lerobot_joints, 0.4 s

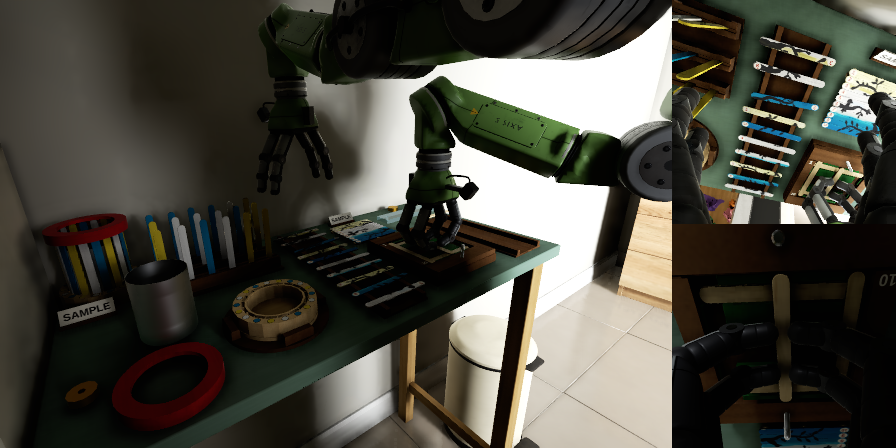R joints -29 -3 16 98 123 145 61, 401 -23 20, 0 0 -100, -1 100 0, 6, tips 18 -11 130, 18 11 130, -18 11 130, -18 -11 130. L joints -5 11 67 27 49 -133 163, 588 152 147, 0 0 -100, 32 -95 0, 126, tips 18 74 147, 18 -74 147, -18 -74 147, -18 74 147. Torso joints 713. Base. Camera -18 440 280, 81 -50 -33, -54 -84 -4
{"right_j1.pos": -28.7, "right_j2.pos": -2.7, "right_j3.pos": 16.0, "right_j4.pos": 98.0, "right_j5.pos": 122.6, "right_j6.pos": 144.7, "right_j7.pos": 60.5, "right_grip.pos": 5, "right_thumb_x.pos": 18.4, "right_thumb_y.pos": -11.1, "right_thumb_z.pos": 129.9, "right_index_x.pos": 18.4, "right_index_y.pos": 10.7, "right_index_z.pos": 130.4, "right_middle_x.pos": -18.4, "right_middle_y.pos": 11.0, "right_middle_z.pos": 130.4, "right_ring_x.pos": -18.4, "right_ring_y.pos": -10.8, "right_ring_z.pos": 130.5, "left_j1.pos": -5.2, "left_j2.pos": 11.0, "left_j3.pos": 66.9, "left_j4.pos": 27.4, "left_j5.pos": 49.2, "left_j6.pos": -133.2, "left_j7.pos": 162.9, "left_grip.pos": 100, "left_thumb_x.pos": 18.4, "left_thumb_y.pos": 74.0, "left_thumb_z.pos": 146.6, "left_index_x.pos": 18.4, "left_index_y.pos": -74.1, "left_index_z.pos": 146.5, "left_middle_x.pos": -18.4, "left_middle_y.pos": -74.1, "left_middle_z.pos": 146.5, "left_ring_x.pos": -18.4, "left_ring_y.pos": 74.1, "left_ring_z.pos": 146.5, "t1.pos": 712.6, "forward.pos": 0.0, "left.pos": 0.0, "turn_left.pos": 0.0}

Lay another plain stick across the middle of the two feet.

{"right_j1.pos": -28.7, "right_j2.pos": -2.6, "right_j3.pos": 15.8, "right_j4.pos": 98.0, "right_j5.pos": 122.9, "right_j6.pos": 144.3, "right_j7.pos": 60.9, "right_grip.pos": 9, "right_thumb_x.pos": 18.4, "right_thumb_y.pos": -13.5, "right_thumb_z.pos": 130.0, "right_index_x.pos": 18.4, "right_index_y.pos": 13.9, "right_index_z.pos": 130.5, "right_middle_x.pos": -18.4, "right_middle_y.pos": 13.6, "right_middle_z.pos": 130.5, "right_ring_x.pos": -18.4, "right_ring_y.pos": -13.4, "right_ring_z.pos": 130.6, "left_j1.pos": -5.2, "left_j2.pos": 11.1, "left_j3.pos": 66.9, "left_j4.pos": 27.3, "left_j5.pos": 49.2, "left_j6.pos": -133.2, "left_j7.pos": 162.8, "left_grip.pos": 100, "left_thumb_x.pos": 18.4, "left_thumb_y.pos": 74.0, "left_thumb_z.pos": 146.6, "left_index_x.pos": 18.4, "left_index_y.pos": -74.1, "left_index_z.pos": 146.5, "left_middle_x.pos": -18.4, "left_middle_y.pos": -74.1, "left_middle_z.pos": 146.5, "left_ring_x.pos": -18.4, "left_ring_y.pos": 74.1, "left_ring_z.pos": 146.5, "t1.pos": 712.6, "forward.pos": -0.1, "left.pos": 0.0, "turn_left.pos": 0.0}
